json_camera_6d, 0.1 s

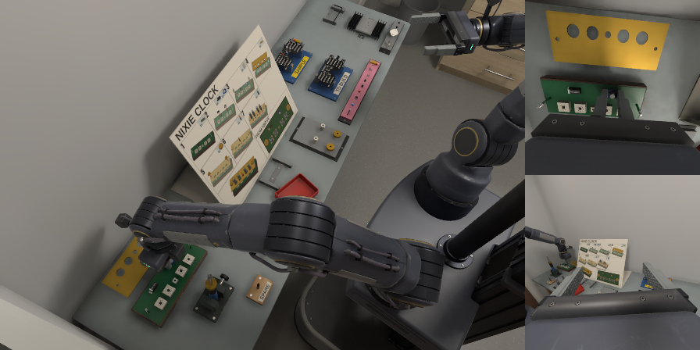R 396 -350 994, -100 6 -2, -6 -83 55, 110. L -218 199 940, -5 52 85, 45 -75 48, 17. Camera 1759, 5 -52 -86
{"right": {"position": [0.396, -0.350, 0.994], "rotation": [-0.020, -0.553, -0.833, -0.059, -0.831, 0.553], "gripper": 0.110}, "left": {"position": [-0.218, 0.199, 0.940], "rotation": [-0.889, -0.413, 0.196, 0.454, -0.749, 0.482], "gripper": 0.017}}

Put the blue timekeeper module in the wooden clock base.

{"right": {"position": [0.397, -0.350, 0.994], "rotation": [-0.019, -0.553, -0.833, -0.057, -0.831, 0.553], "gripper": 0.110}, "left": {"position": [-0.218, 0.198, 0.939], "rotation": [-0.887, -0.419, 0.194, 0.458, -0.747, 0.482], "gripper": 0.000}}
